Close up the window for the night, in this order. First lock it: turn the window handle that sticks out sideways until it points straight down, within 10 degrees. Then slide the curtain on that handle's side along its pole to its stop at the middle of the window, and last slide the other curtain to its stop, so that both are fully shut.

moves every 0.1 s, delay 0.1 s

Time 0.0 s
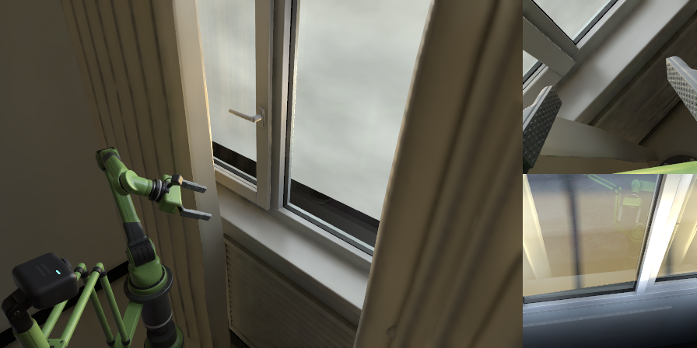C531 R458656464579551533524522406104

hold
R501498502498497499500
R502494506495492497495
R504490511492485494500
R505486515489479491495
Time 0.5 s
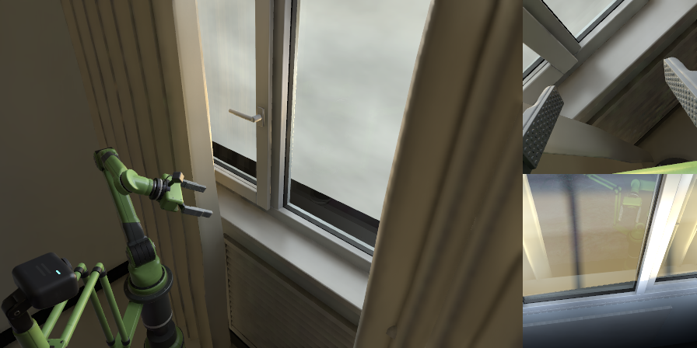C531 R459654466578551536532517407099

R506482517487475488500
R506479520486471485495
R506478522486470482500
R506478522487470481495
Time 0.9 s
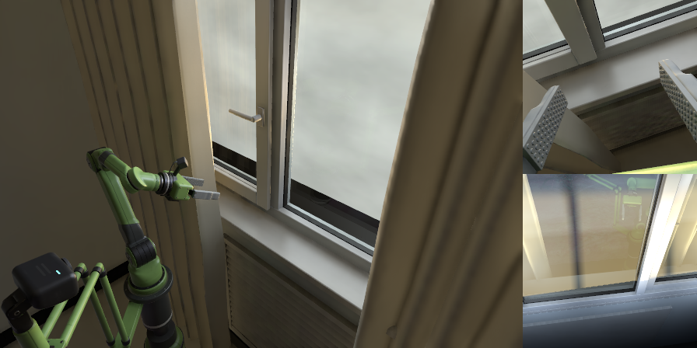C531 R461647473570546555565492424089

R506477521488470480500
R505477521490470479495
R505477521491471477500
R504478521493473476496
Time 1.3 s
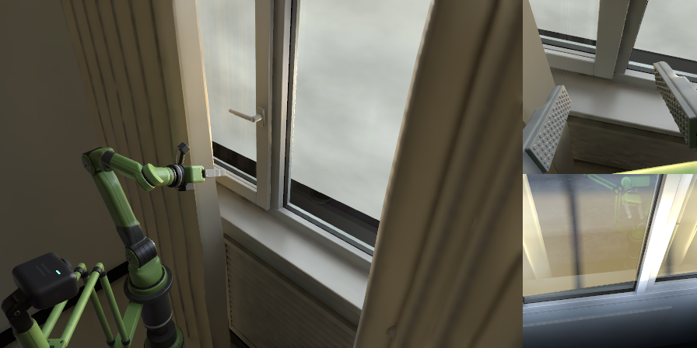C531 R463638482554538575583461460080

R504478520495473476500
R504477520497473475495
R504477519499474475500
R503477519500475474495
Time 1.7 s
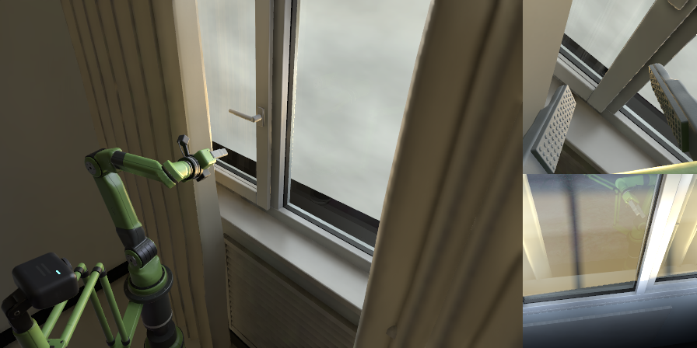C531 R465628490534528590573432494071

R503477519502475473500
R503477518505476473495
R503476517507477473500
R503476517509478474497
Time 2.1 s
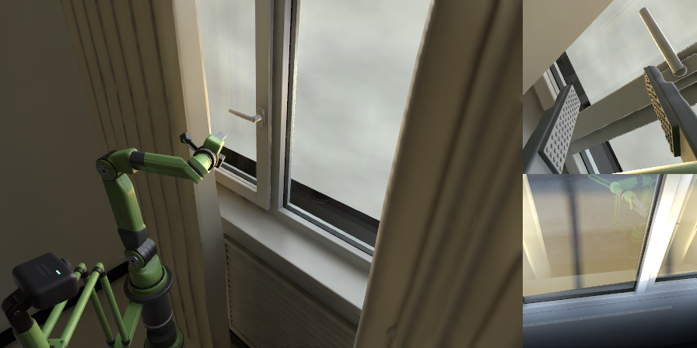C531 R466619498509516598542410511061

R503478516510480476500
R502481513510483479500
R501485509509488484500
R501489507507492488500
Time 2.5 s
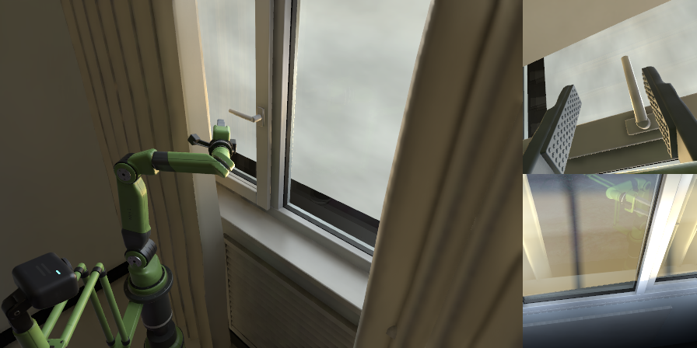C531 R467610504486504599508400505059

R501493504504495493500
hold
hold
hold
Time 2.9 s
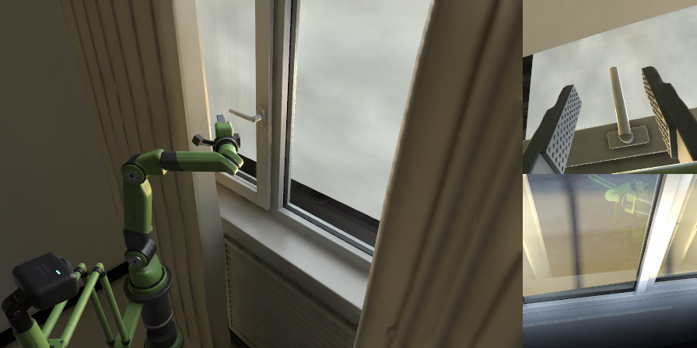C531 R467608505480500598500400500059

R502501508500500500497
R504501518500500500494
R506501529
R507501537500500500495
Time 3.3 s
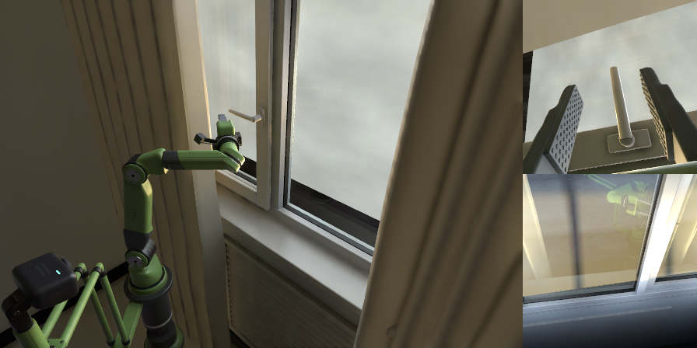C531 R468608510480500598500400500053

R508501544
R509501546500501500496
R509502546
R508501543
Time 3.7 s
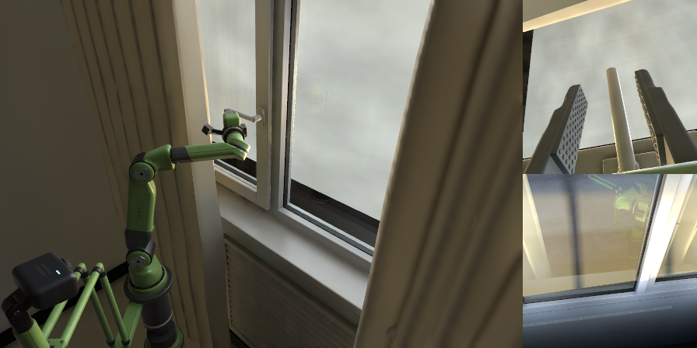C531 R472609528480501598500400501046

R507501535
R506501526501500500460
R504501516501500500460
R502500508500500500461
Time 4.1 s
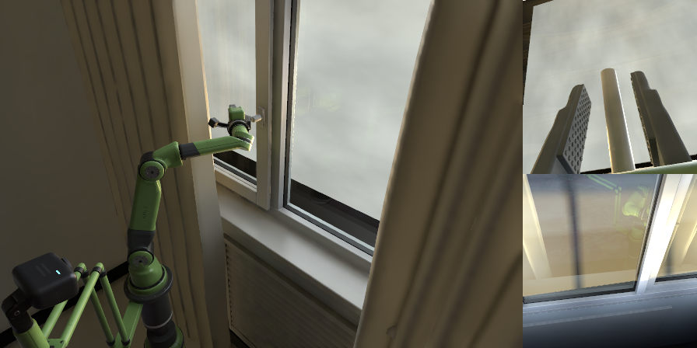C531 R474609541480500598500400500032

R501500503
hold
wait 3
R501505502496501496500
R502511502492501492500
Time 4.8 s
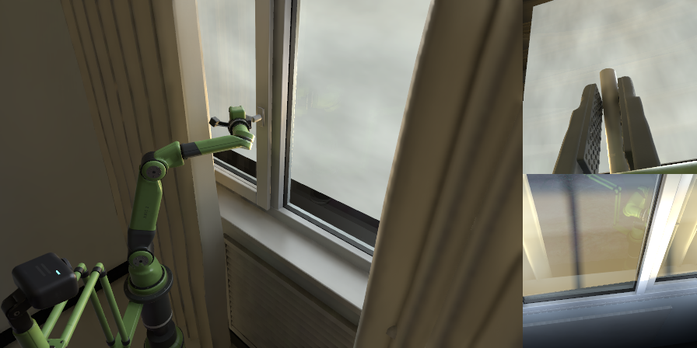C531 R474609542480500598500400500016

R504520501487500487500
R505528500482500483500
R508537499478500481500
R510540496476501479500
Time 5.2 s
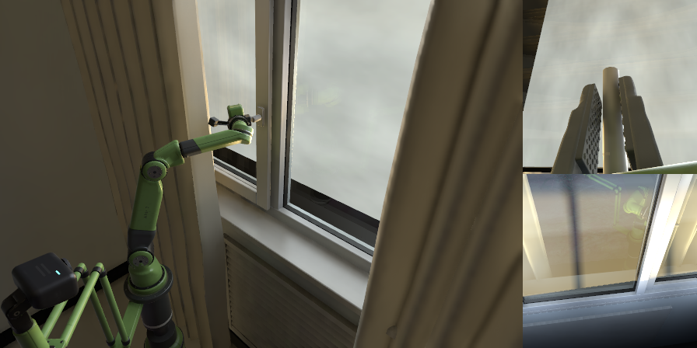C531 R475612542481514597485402511018

R514541493474501478500
R516539490474501478500
R519538487474502478500
R522536484474502478500
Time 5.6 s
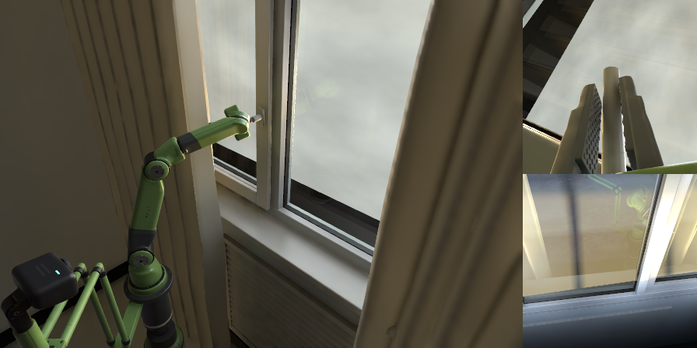C531 R477622540490543589458417536018

R525533482474502478500
R527530479474503477500
R530527477475503476500
R531523475475503476500
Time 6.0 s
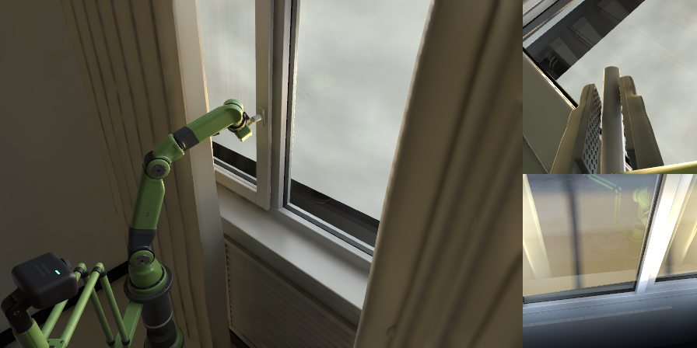C531 R482631535506568573437445555019

R533519474476503477500
R533515474477504477500
R531510475479504479500
R529507478482504482500
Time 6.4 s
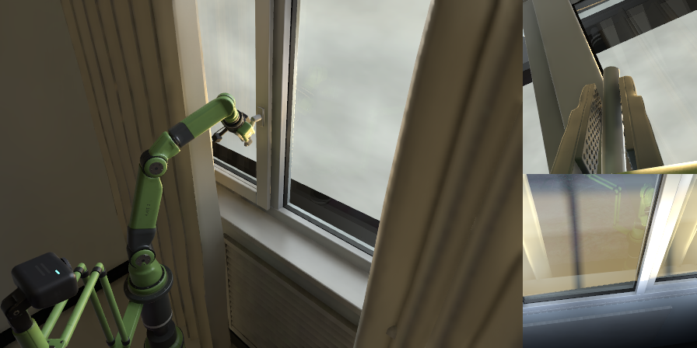C531 R489636528528580553426482565018

R525504481486504486500
R522503484489503489500
R518502488493503492500
hold
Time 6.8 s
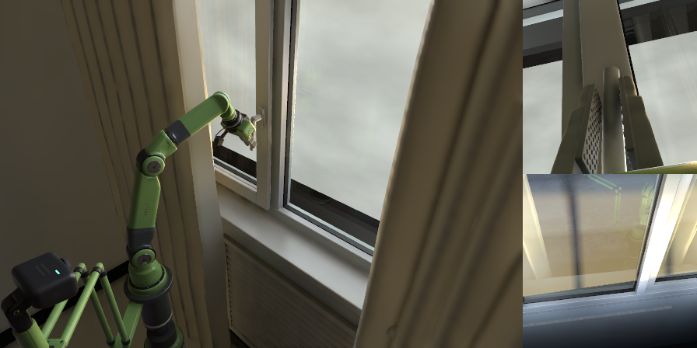C531 R494637524541582540426504567018

hold
R511501493497503496525
R507501494
R504500495
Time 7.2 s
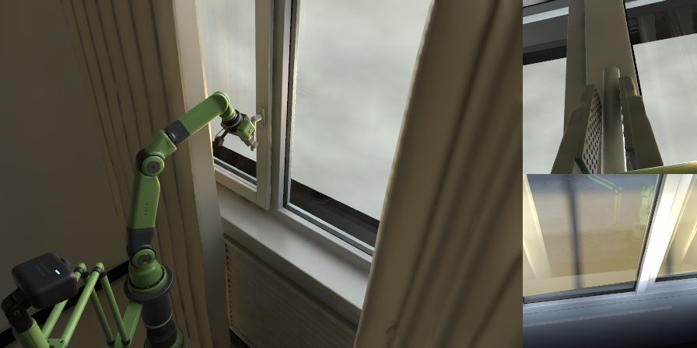C531 R494637523543582539426507567024

R496502498498502498517
R489501494
R483502486500501499505
R475504475500500500500
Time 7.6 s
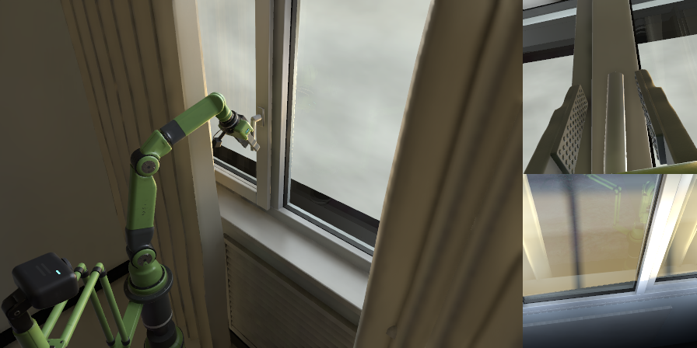C531 R492638521546581536428510568048

R467507467500499500506
R460513467501496501500
R456519470502494502506
R455524474502492502500
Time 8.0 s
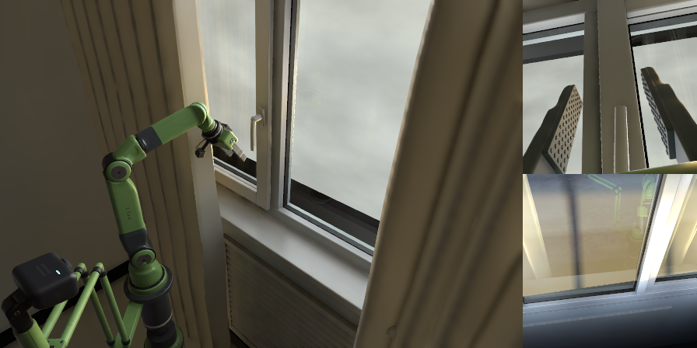C531 R478642509544581539425509566059

R454526475502490502506
R455526477502490502500
R457525478502491502504
R461523480502492502500
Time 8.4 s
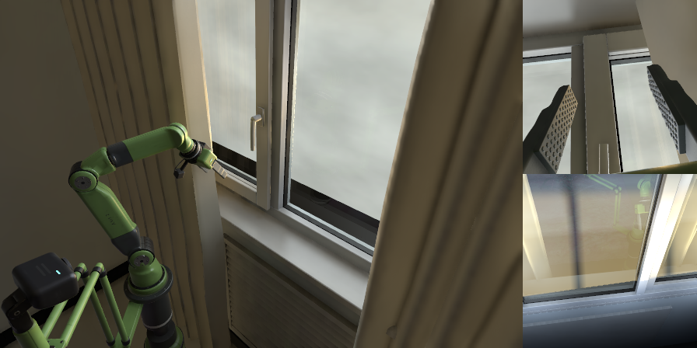C531 R460652499537580547417506556070

R465520483502492502503
R470517486502493502500
R475516489501493502500
R479516495501494502500
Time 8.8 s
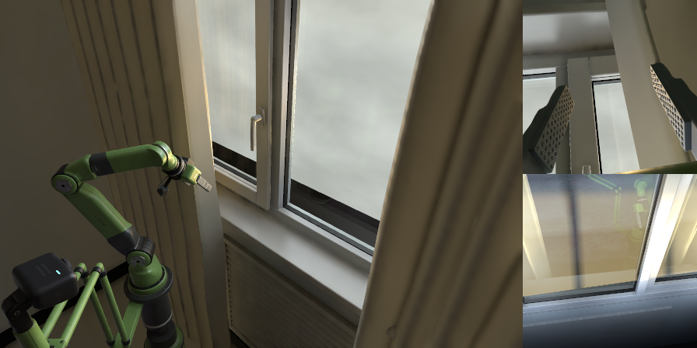C531 R447660492530579553412502547074

R484516502501494501503
R491515512501494501500
R498514519500495500500
R505513526500495500500
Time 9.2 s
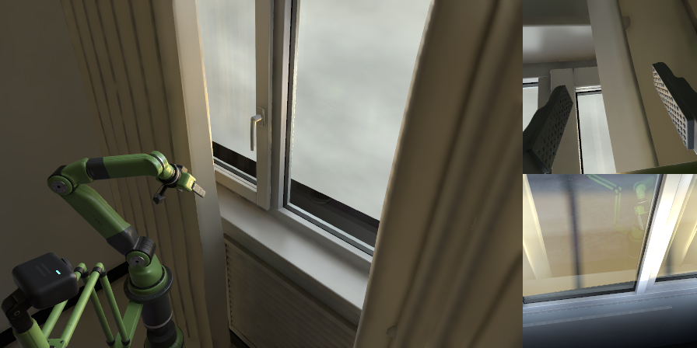C531 R441666494525578557408500540077

R508512531501496500500
R508510530501496500500
R507508525501497500460
R505504517501499500460
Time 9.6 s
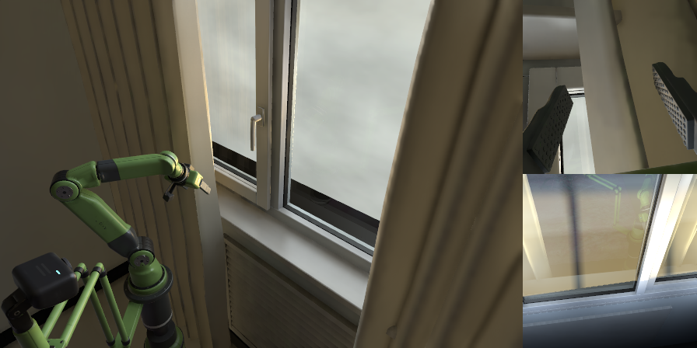C531 R444671506521578559406500534077

R504502510501500500460
R502500504
R501500501500500500460
R500499500500500500460
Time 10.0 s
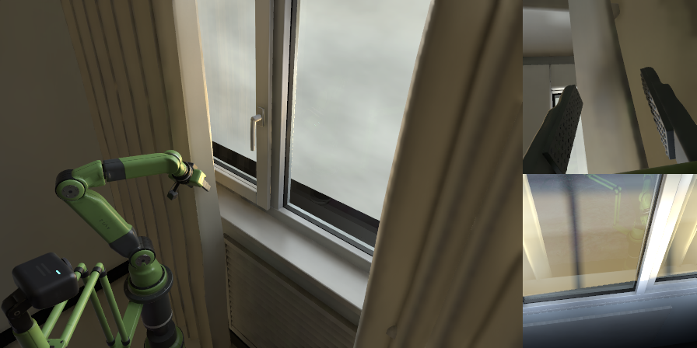C531 R445671509521578560406500534050

R500499500500500500490
R500499500500499499490
R500499500500499499490
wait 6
R500498500
hold
hold
R506498494500501499500
R513498487500502499500
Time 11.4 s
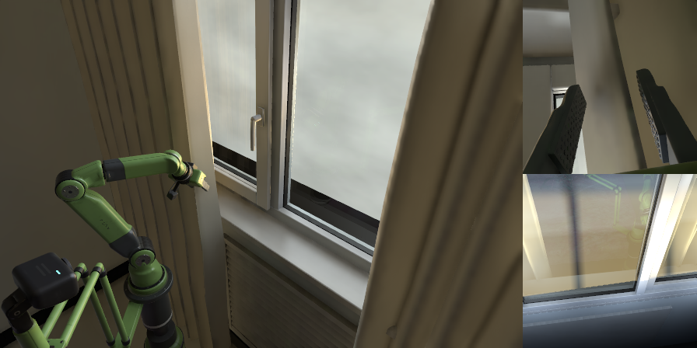C531 R445672509521578559406500534048

R521498479500504499500
R527498472501506500500
R534498465501508499500
R539498460501509499490
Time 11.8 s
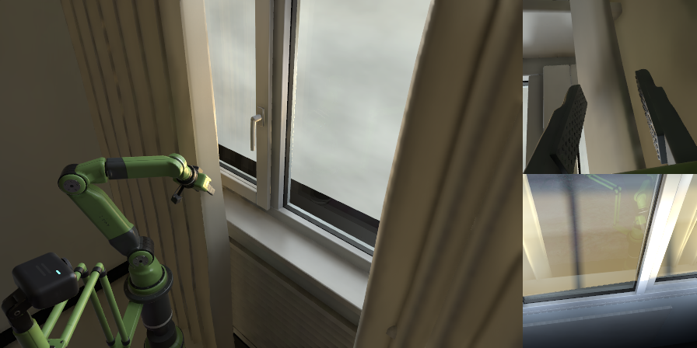C531 R453672502525578558408500539046

R541498457501510499500
R543499456501511499500
R543499455501511499500
R543499455501511500490
